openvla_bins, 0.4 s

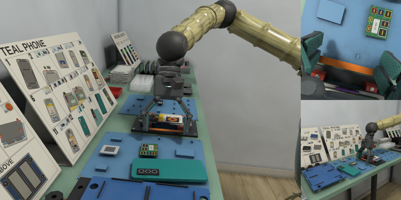R 43 81 684, -7 100 0, -99 -7 9, 97. Camera 338, 4 -94 -34

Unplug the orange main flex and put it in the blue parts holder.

127 135 127 128 128 128 199
